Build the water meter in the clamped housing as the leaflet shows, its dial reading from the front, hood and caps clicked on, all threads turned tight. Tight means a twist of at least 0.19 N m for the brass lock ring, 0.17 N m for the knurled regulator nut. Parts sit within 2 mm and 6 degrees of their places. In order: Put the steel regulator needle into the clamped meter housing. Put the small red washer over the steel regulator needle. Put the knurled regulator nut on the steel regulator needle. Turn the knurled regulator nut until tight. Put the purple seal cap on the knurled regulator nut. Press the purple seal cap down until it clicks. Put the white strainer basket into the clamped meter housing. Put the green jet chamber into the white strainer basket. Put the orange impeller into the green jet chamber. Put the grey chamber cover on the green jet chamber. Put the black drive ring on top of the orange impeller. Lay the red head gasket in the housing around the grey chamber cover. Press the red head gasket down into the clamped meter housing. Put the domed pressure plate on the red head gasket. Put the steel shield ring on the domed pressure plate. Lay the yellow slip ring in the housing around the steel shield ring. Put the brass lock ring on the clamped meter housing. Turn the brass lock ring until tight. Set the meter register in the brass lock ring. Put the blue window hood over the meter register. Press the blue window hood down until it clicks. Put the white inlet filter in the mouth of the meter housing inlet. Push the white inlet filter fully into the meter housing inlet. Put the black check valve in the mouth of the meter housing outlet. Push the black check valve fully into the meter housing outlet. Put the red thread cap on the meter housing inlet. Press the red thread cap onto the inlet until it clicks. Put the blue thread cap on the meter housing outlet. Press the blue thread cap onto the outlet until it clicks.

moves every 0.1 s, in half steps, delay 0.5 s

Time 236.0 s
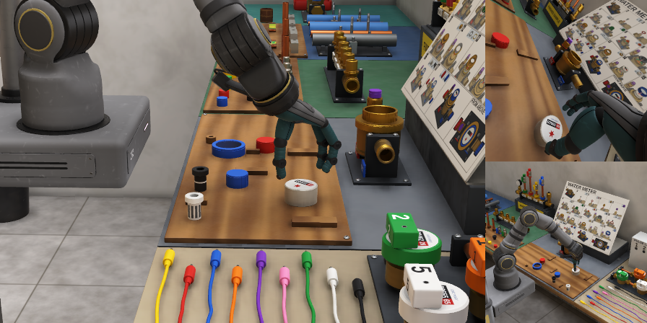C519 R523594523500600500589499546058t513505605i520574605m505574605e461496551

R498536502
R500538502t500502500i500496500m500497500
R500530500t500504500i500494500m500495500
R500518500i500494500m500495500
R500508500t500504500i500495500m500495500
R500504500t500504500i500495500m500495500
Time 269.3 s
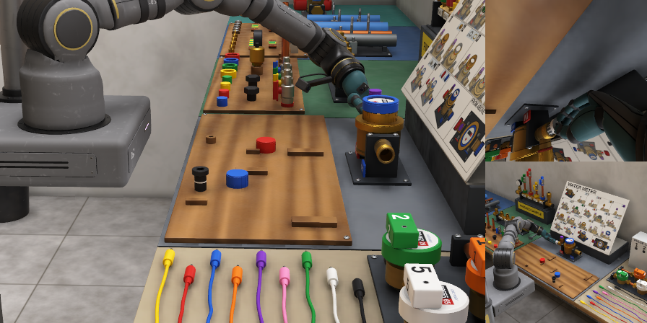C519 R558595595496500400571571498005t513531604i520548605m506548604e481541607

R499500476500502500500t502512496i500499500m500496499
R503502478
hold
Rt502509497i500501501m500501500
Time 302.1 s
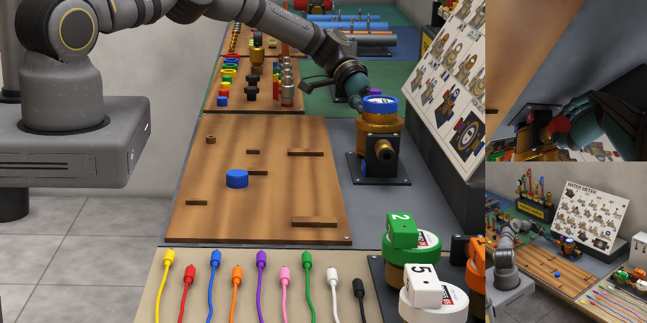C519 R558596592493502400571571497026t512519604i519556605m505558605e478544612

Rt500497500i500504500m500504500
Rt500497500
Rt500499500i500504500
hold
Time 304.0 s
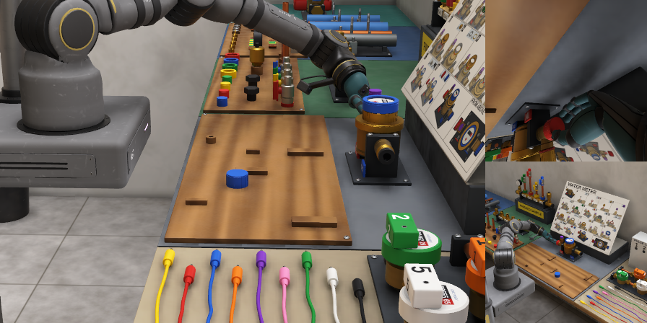C519 R558595593496500400571571497023t513523604i520558605m506558605e477545613

Rt500505499i500496499m500497499
Rt501510497i499494498m499495498
R500498492t500498501i500500501m500501500
R499498488i501502501m500502501
R499498482i501503501
R499498478t500496501
R499498472t500496501i500503501
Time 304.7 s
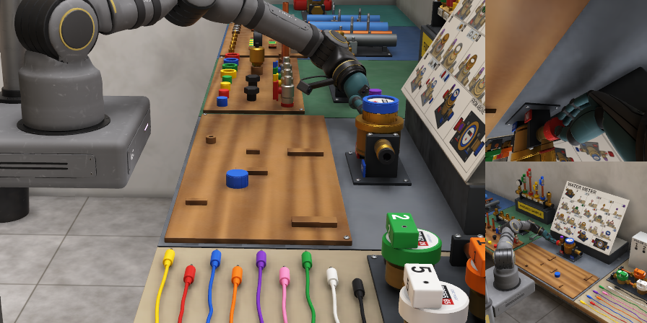C519 R558595593495500400571571497010t513529604i520551605m506551605e477545613

R498498468t500495501
Rt500494501m500501501
R500498468i501504501
Rt500493502
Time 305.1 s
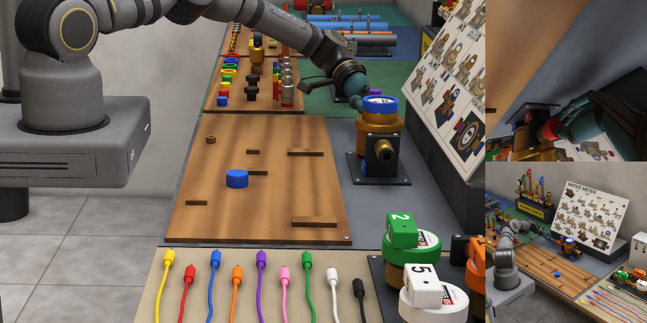C519 R558595593496500400571571497008t513530604i520549605m505551605e477544613

Rt500493502i501505501
Rt500492502
hold
Rt500491503i501506502
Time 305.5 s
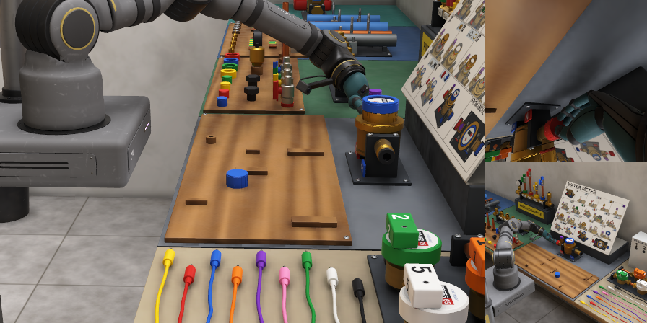C519 R558595593497500400571571498008t513530603i519550605m505551604e476543614

Rt500490503m501502502
R499500472t500486503i501510502m501506502
R498498492500502502500t501478501i501517501m501513501
R493496514504502502500t501469500i501524500m500521501
R474484533518504505500t501466499i500515499m500522500
R451470550532506506500t500477498i499502499m500508499
R433464553544508508500t499502500i499496500m500498500
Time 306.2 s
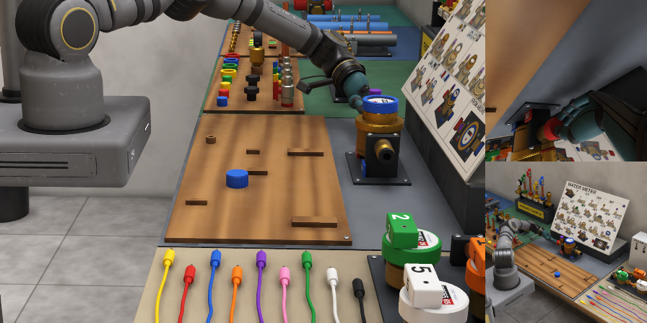C519 R558595593496500400571570498008t513530604i520551605m505551605e476542613

R422464536550510510500t501511501i500496500m500495500
R427472510552514511500t501511501
R435480487552516511500t500507500i500499500
R440490457552518511500
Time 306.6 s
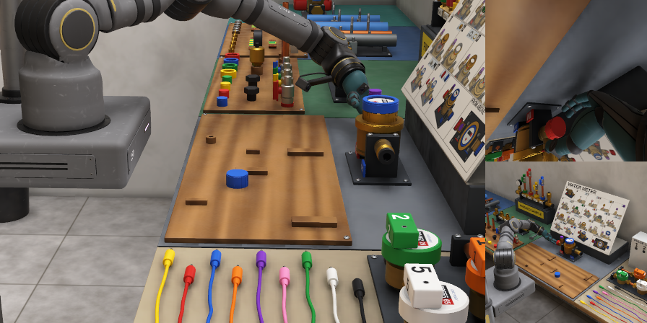C519 R557594594495504400570572499058t514502604i520572605m506572606e477542613

R439496433552520511500t499502500
R438500415550520510500
R435502407550520510500
R435502405550520508500e472422415
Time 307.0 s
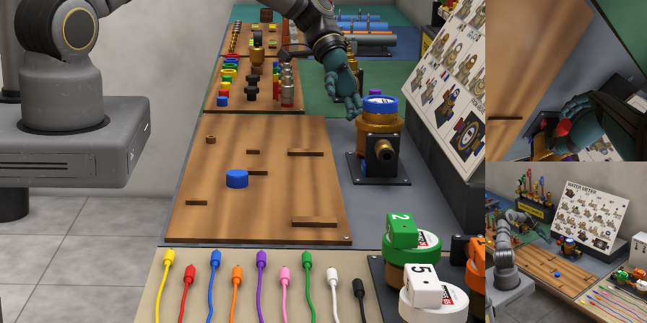C519 R546590600489528405567573514046t514510605i520567605m506568605e470526613

R435504403550520508500e470430410
R435504403550518505500e466438410
R437504403550516499500
R439504407547516488500
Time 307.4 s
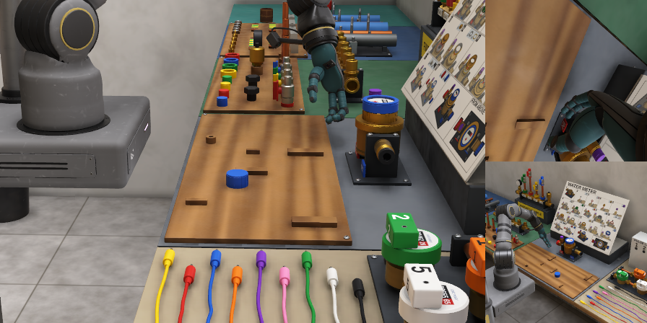C519 R536590591478551417564572527043t513512605i520567605m506567605e466510604

R438504409545516478500
R440504413543514472500
R440504415542514470500
R440504415542514470500
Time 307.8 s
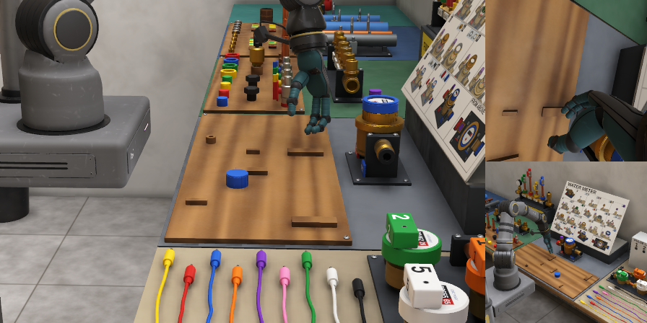C519 R526592577468570436565566539043t513512605i520567605m506567605e462498591

R440504413540514470500
R440504413540514468500
R440506413540514468500
R442506413540514468500
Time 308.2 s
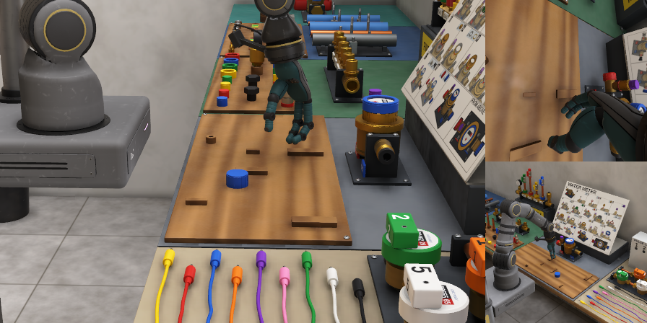C519 R517593564472586458574547548043t513512605i520567605m506567605e454490577

R448506419538514468500
R465502440527510475500
R482500465515506483500
R495500484
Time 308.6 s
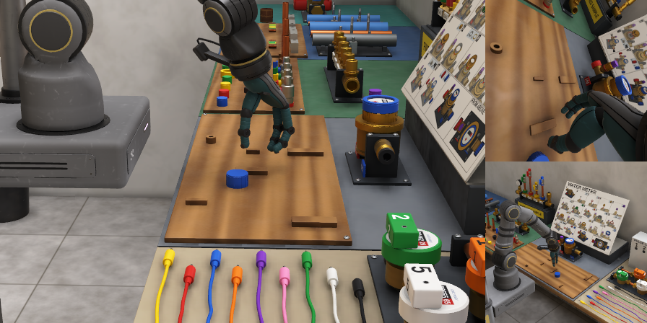C519 R508594552484597479583524550043t513512605i520567605m506567605e445487567

R498500494
hold
hold
hold
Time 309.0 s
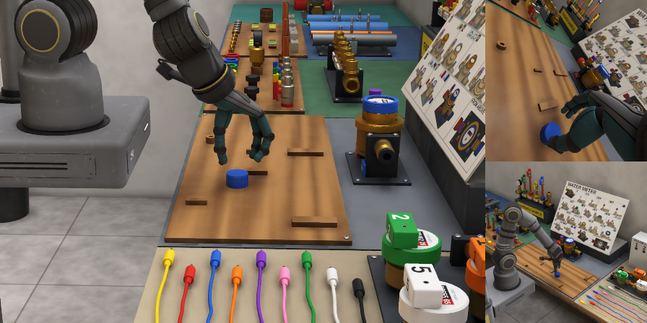C519 R500595541498600499588502547043t513512605i520567605m506567605e444487561

R502512500500500502500
R500526502
R500536502
R500540500t500502500i500497500m500497500
R500530500t500505500i500495500m500495500
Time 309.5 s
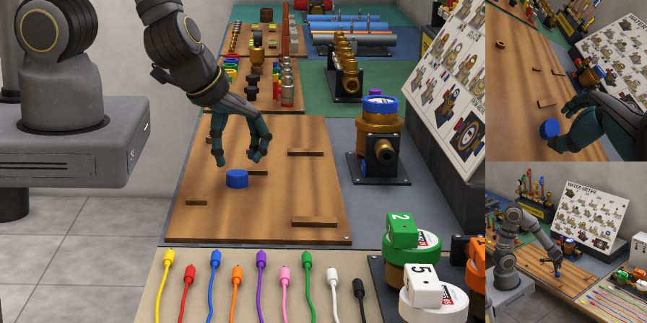C519 R500595540500600500589500546043t513512605i520567605m506567605e444487560

R500520500i500495500m500495500
Rt500504500i500495500m500495500
Rt500504500i500495500m500495500
Rt500504500i500495500m500495500
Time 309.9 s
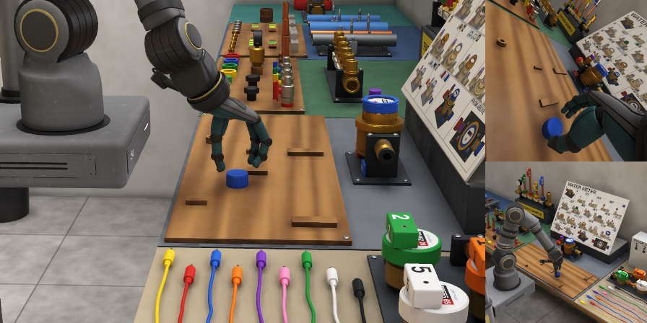C519 R500598540500600500589500546043t513512605i520567605m506567605e447488559

Rt499500500i500495500m500495500
Rt500505499i500498499m500498499
R502500498t501513497i499496499m499496498
R502498498t502521494i499494498m499493497
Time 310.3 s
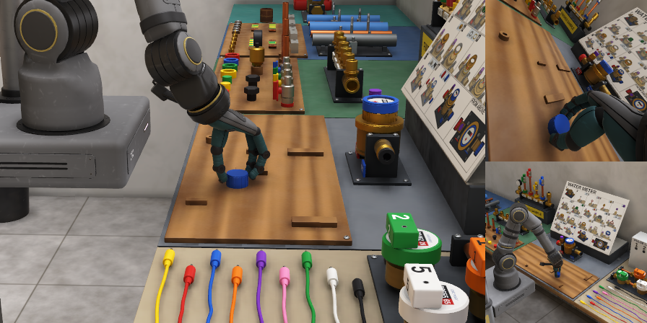C519 R500602540500600500589500546033t513517605i520561605m506562605e451490558

R504486498506504504500i499492498
R508474496512508509500t501519495i499490498m500490497
R526464491521516513500
R543462484527520519500
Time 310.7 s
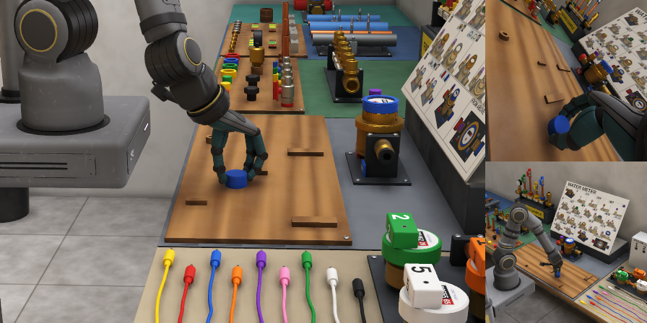C519 R500602540500600500589500546029t513516605i520557605m506558606e451490558

R551470483533524524500
R547480482535526526500
R543490484537528526500
R543494484537528526500
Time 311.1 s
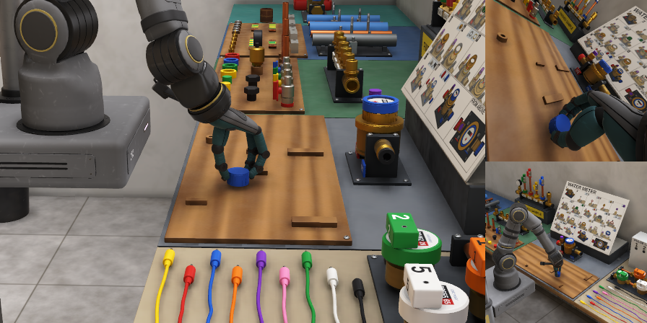C519 R500601540498600502589501545026t513520604i520558605m505559605e450489558

R545498484537528524500
R549500482537528524500
R553502483537528524500e561546477
R557502481537528526500
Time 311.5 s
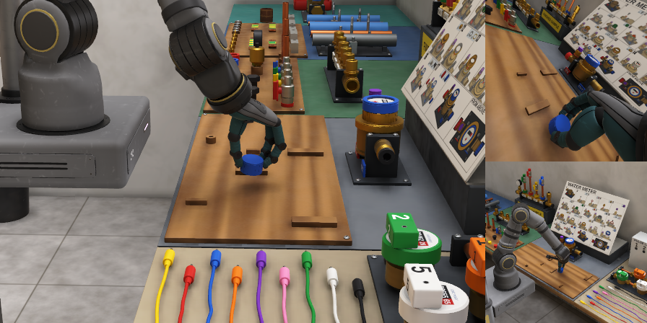C519 R506596538488598518594505535026t513520604i520557605m505558605e454491557

R561502479535528526500
R561502479535526524500
R561504479535526524500
R561504481537528524500
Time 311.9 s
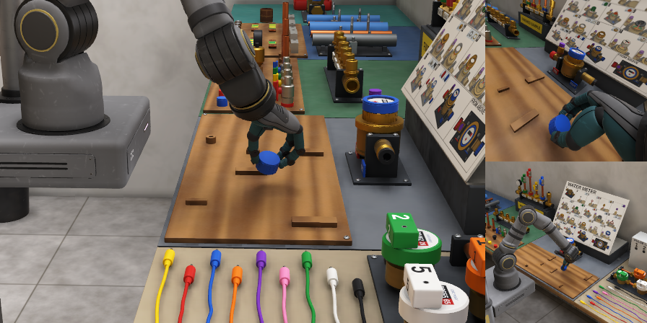C519 R513595537480590539597512522026t513520604i520557605m505558605e463496554

R561504481537528524500
R561504481537528524500
R561504481537528524500
R559504481537528524500
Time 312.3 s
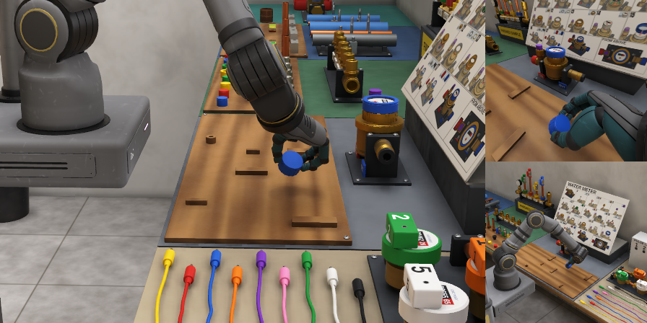C519 R521595534475578558597522512026t513520604i520557605m505558605e472504550

R557504483537528526500
R555504483537528526500
R551504485537528526500
R547506486535528524500
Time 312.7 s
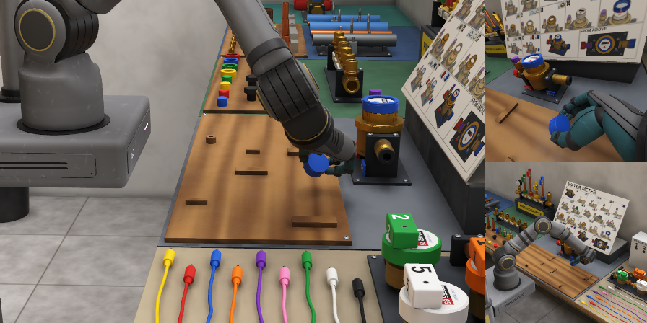C519 R531595532476562575594533503026t513520604i520557605m505558605e478514544

R543504490535528524500
R538506494537528524500
R542504496537528524500
R546504500537526524500
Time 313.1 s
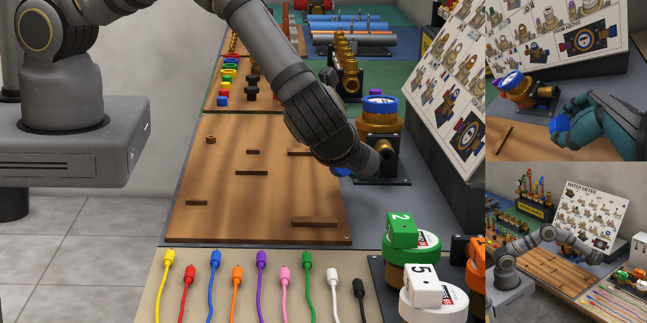C519 R540595530480543588589546498026t513520604i520557605m505558605e481525539

R546504508533524522500
R537504516529522519500
R525502517519516513500
hold
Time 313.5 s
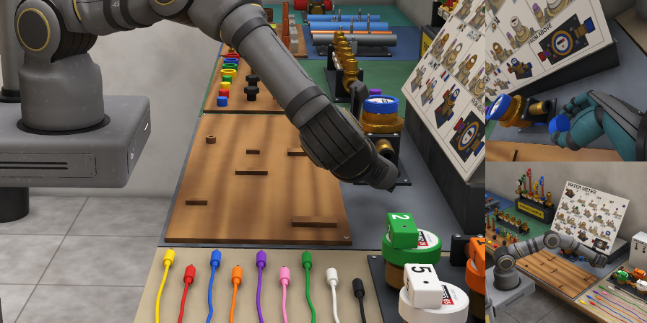C519 R547595528489523597581558495026t513520604i520557605m505558605e482534534

hold
hold
hold
hold
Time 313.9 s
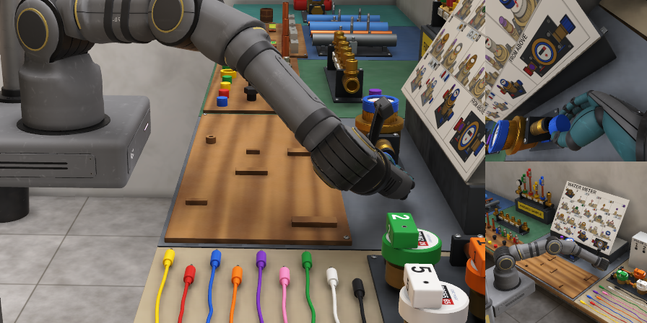C519 R554595529501505600573568496026t513520604i520557605m505558605e483542532

hold
hold
hold
hold
